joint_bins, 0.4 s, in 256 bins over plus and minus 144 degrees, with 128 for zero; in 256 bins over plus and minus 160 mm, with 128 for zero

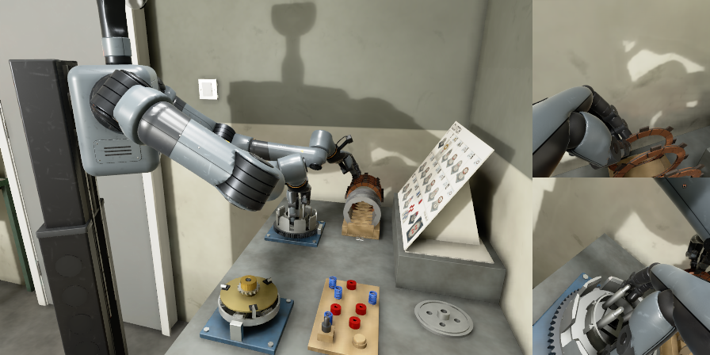R joints 49 41 -75 104 44 -39 23, 527 44 74, 4 7 -100, 52 85 8, 80, tips 16 -1 124, 28 95 126, 6 96 125, -13 42 57. L joints 48 17 -37 52 -6 -58 115, 807 177 136, 51 -24 -83, -51 -86 -6, 0, tips 16 -40 123, 24 -54 124, 6 -54 125, -13 -40 64. Torso joints 716. Base. Camera 193 -963 524, 22 93 -30, 97 -23 -1

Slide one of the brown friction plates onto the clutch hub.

132 132 129 133 132 125 129 212 129 128 127 128 129 127 128 125 128 128 127 136 128 129 130 133 129 124 126 0 128 128 128 128 128 128 128 128 128 128 128 125 127 128 128 128
